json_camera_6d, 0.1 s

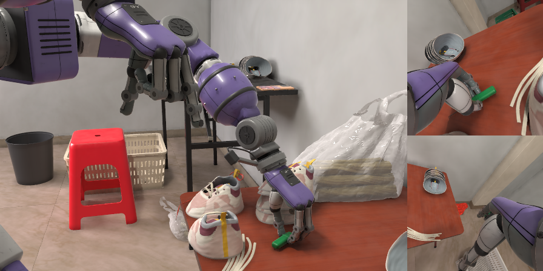R -57 -30 501, 0 95 30, 84 16 -52, 70, tips 15 -11 123, 16 104 124, 6 43 75, -10 40 66. L 175 204 802, 0 96 29, -69 -21 69, 12, tips 15 -33 124, 23 -60 125, 7 -60 125, -10 -41 58. Camera 444, 0 -96 -29
{"right": {"position": [-0.057, -0.030, 0.501], "rotation": [0.543, -0.253, 0.801, 0.840, 0.158, -0.520], "gripper": 0.070, "thumb": [0.015, -0.011, 0.123], "index": [0.016, 0.104, 0.124], "middle": [0.006, 0.043, 0.075], "ring": [-0.010, 0.040, 0.066]}, "left": {"position": [0.175, 0.204, 0.802], "rotation": [-0.722, 0.202, -0.661, -0.692, -0.208, 0.692], "gripper": 0.012, "thumb": [0.015, -0.033, 0.124], "index": [0.023, -0.060, 0.125], "middle": [0.007, -0.060, 0.125], "ring": [-0.010, -0.041, 0.058]}}

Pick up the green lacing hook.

{"right": {"position": [-0.050, -0.038, 0.516], "rotation": [0.503, -0.334, 0.797, 0.862, 0.135, -0.488], "gripper": 0.055, "thumb": [0.015, 0.000, 0.124], "index": [0.016, 0.093, 0.125], "middle": [0.006, 0.043, 0.075], "ring": [-0.010, 0.040, 0.066]}, "left": {"position": [0.171, 0.175, 0.795], "rotation": [-0.716, 0.186, -0.673, -0.698, -0.189, 0.691], "gripper": 0.000, "thumb": [0.017, -0.048, 0.119], "index": [0.022, -0.051, 0.122], "middle": [0.006, -0.053, 0.122], "ring": [-0.010, -0.041, 0.056]}}
